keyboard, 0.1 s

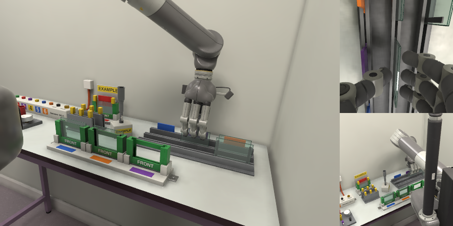R 106 254 631, -4 99 -10, -36 -11 -93, 13, tips 0 -19 176, 30 17 178, 0 17 178, -30 17 178. Camera 328, 2 30 95, 100 -7 0

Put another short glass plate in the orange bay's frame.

> x9
